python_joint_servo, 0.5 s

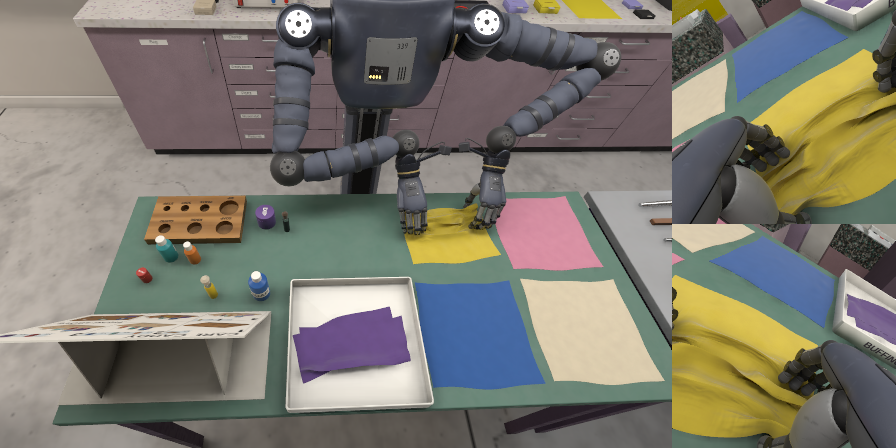R joints 47 10 -92 114 7 -95 100, 375 93 17, 4 19 -98, 100 -1 4, 58, tips 15 10 125, 21 82 125, 4 83 126, -13 83 122, -28 87 110. L joints 53 81 -100 136 5 -46 95, 363 251 16, 3 -19 -98, -100 1 -4, 59, tips 15 -9 125, 21 -84 126, 4 -83 125, -13 -84 122, -28 -87 110. Torso joints 742. Base. Camera 978 -197 826, -59 6 -80, 6 100 3
right.servo_j([0.824, 0.177, -1.599, 1.996, 0.122, -1.664, 1.753])
right.gripper.move(0.058)
right.move_thumb(0.015, 0.010, 0.125)
right.move_index(0.021, 0.082, 0.125)
right.move_middle(0.004, 0.083, 0.126)
right.move_ring(-0.013, 0.083, 0.122)
right.move_little(-0.028, 0.087, 0.110)
left.servo_j([0.928, 1.410, -1.748, 2.379, 0.080, -0.808, 1.656])
left.gripper.move(0.059)
left.move_thumb(0.015, -0.009, 0.125)
left.move_index(0.021, -0.084, 0.126)
left.move_middle(0.004, -0.083, 0.125)
left.move_ring(-0.013, -0.084, 0.122)
left.move_little(-0.028, -0.087, 0.110)
torso.move(0.742)
base.move(0.000, 0.000, 0.000)

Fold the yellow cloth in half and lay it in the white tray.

right.servo_j([0.829, 0.179, -1.593, 1.985, 0.120, -1.651, 1.746])
right.gripper.move(0.012)
right.move_thumb(0.016, 0.039, 0.120)
right.move_index(0.021, 0.064, 0.123)
right.move_middle(0.004, 0.070, 0.124)
right.move_ring(-0.013, 0.070, 0.122)
right.move_little(-0.028, 0.072, 0.109)
left.servo_j([0.933, 1.398, -1.740, 2.363, 0.088, -0.805, 1.651])
left.gripper.move(0.020)
left.move_thumb(0.018, -0.044, 0.117)
left.move_index(0.020, -0.066, 0.124)
left.move_middle(0.004, -0.074, 0.124)
left.move_ring(-0.013, -0.079, 0.122)
left.move_little(-0.028, -0.081, 0.109)
